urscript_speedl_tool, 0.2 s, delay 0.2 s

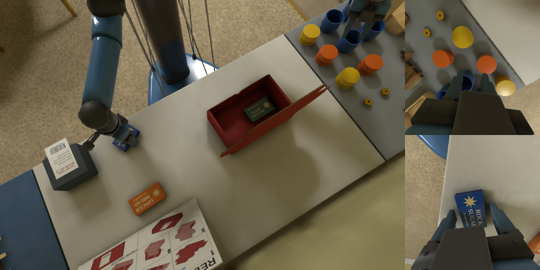R -296 784 210, 0 100 0, 85 0 -53, 77. L 478 660 521, 10 98 -18, -92 16 36, 40. Base. Camera 804, -3 96 26, 100 3 0

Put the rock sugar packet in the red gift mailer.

speedl(in_tool([0.000, 0.000, 0.000, 0.00, 0.00, 0.00]), a=5) # right
rq_move(145) # right
speedl(in_tool([0.000, 0.000, 0.000, 0.00, 0.00, 0.00]), a=5) # left
rq_move(146) # left
set_base([0.000, 0.000, 0.00])
